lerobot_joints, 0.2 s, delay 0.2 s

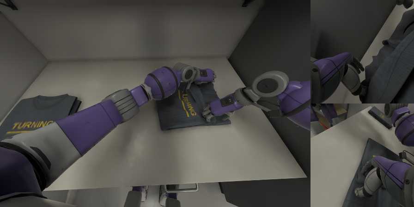R joints 83 66 -70 112 91 -71 -55, 402 -239 838, 3 -26 -96, -10 96 -26, 48, tips 15 17 124, 20 80 125, 4 81 126, -13 81 122. L joints 78 -4 -56 57 57 -33 -50, 622 -200 839, 48 -23 -85, -13 93 -33, 50, tips 15 -12 124, 21 -76 125, 4 -77 125, -12 -77 122. Torso joints 409. Base. Head 9 57. Camera 163 11 1275, 53 8 -84, 15 -99 0
{"right_j1.pos": 83.1, "right_j2.pos": 66.3, "right_j3.pos": -70.1, "right_j4.pos": 112.3, "right_j5.pos": 90.7, "right_j6.pos": -70.6, "right_j7.pos": -55.4, "right_grip.pos": 50, "right_thumb_x.pos": 15.2, "right_thumb_y.pos": 17.1, "right_thumb_z.pos": 124.1, "right_index_x.pos": 20.4, "right_index_y.pos": 79.7, "right_index_z.pos": 125.1, "right_middle_x.pos": 3.6, "right_middle_y.pos": 81.1, "right_middle_z.pos": 125.8, "right_ring_x.pos": -12.7, "right_ring_y.pos": 80.8, "right_ring_z.pos": 121.8, "left_j1.pos": 78.3, "left_j2.pos": -4.1, "left_j3.pos": -56.1, "left_j4.pos": 56.7, "left_j5.pos": 56.7, "left_j6.pos": -32.7, "left_j7.pos": -49.9, "left_grip.pos": 52, "left_thumb_x.pos": 15.0, "left_thumb_y.pos": -11.8, "left_thumb_z.pos": 123.8, "left_index_x.pos": 21.2, "left_index_y.pos": -76.4, "left_index_z.pos": 125.3, "left_middle_x.pos": 3.7, "left_middle_y.pos": -76.7, "left_middle_z.pos": 125.3, "left_ring_x.pos": -12.4, "left_ring_y.pos": -76.9, "left_ring_z.pos": 121.5, "t1.pos": 408.9, "forward.pos": 0.0, "left.pos": 0.0, "turn_left.pos": 0.0, "pan.pos": 8.6, "tilt.pos": 57.3}

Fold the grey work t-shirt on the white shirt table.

{"right_j1.pos": 83.2, "right_j2.pos": 69.4, "right_j3.pos": -69.3, "right_j4.pos": 106.7, "right_j5.pos": 93.5, "right_j6.pos": -71.5, "right_j7.pos": -61.8, "right_grip.pos": 46, "right_thumb_x.pos": 15.2, "right_thumb_y.pos": 17.0, "right_thumb_z.pos": 124.2, "right_index_x.pos": 21.5, "right_index_y.pos": 76.3, "right_index_z.pos": 126.1, "right_middle_x.pos": 3.5, "right_middle_y.pos": 75.2, "right_middle_z.pos": 126.0, "right_ring_x.pos": -12.6, "right_ring_y.pos": 77.0, "right_ring_z.pos": 121.7, "left_j1.pos": 83.8, "left_j2.pos": -11.4, "left_j3.pos": -64.3, "left_j4.pos": 43.0, "left_j5.pos": 67.1, "left_j6.pos": -22.1, "left_j7.pos": -55.1, "left_grip.pos": 46, "left_thumb_x.pos": 15.0, "left_thumb_y.pos": -17.7, "left_thumb_z.pos": 124.8, "left_index_x.pos": 21.1, "left_index_y.pos": -76.6, "left_index_z.pos": 125.2, "left_middle_x.pos": 3.7, "left_middle_y.pos": -76.7, "left_middle_z.pos": 125.2, "left_ring_x.pos": -12.4, "left_ring_y.pos": -77.0, "left_ring_z.pos": 121.5, "t1.pos": 408.9, "forward.pos": 0.0, "left.pos": 0.0, "turn_left.pos": 0.0, "pan.pos": 8.6, "tilt.pos": 57.3}
